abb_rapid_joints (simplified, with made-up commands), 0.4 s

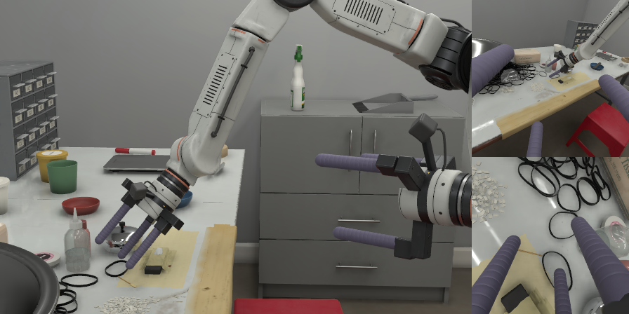R joints 121 19 -3 94 -34 21 102, 759 -376 57, 69 3 -72, 72 -13 68, 72. L joints 124 67 35 123 61 -30 59, 573 107 298, 42 -90 -7, -84 -42 34, 116. Torso joints 767. Camera 1077 820 544, -42 -88 -24, -90 43 0
T_ROB_R: MoveAbsJ [120.5,19.0,-2.7,93.6,-33.8,21.0,101.8], v10, fine, tool0;
T_ROB_R: g_MoveTo 72.5;
T_ROB_L: MoveAbsJ [124.2,67.1,34.9,123.2,61.0,-30.4,58.7], v10, fine, tool0;
T_ROB_L: g_MoveTo 116.0;
Set_torso [767.2];

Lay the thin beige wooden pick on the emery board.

T_ROB_R: MoveAbsJ [121.0,22.5,1.8,94.0,-26.1,16.3,109.4], v50, fine, tool0;
T_ROB_R: g_MoveTo 43.5;
T_ROB_L: MoveAbsJ [124.1,67.1,35.0,123.2,61.0,-30.4,58.7], v10, fine, tool0;
